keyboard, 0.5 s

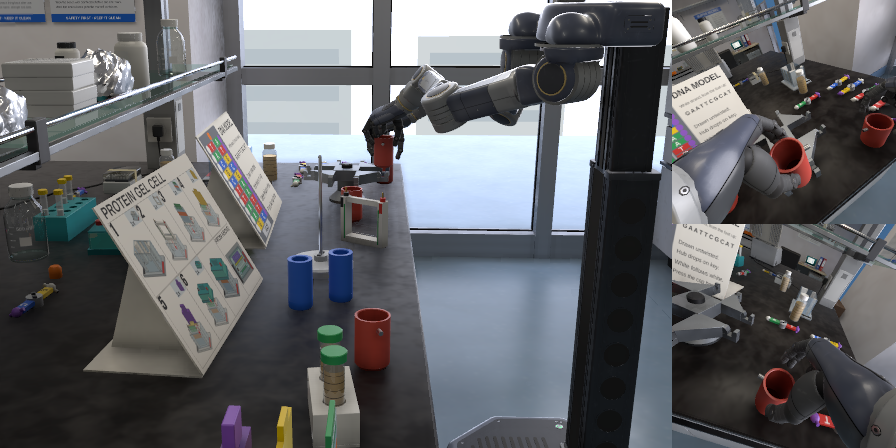R 154 450 2340, -16 95 -28, -98 -12 14, 66, tips 15 6 124, 23 87 125, 7 87 125, -10 40 66, -22 39 60. L 134 368 2103, 0 94 35, 96 9 -25, 47, tips 16 -15 125, 24 -78 125, 6 -76 125, -10 -43 56, -22 -42 51. Base. Camera 545, 0 28 96, 100 0 0

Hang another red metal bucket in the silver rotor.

R> a1 f19 x16 thumb 0 6 0 index 0 -7 0 middle 0 -7 0 L> f41 x15
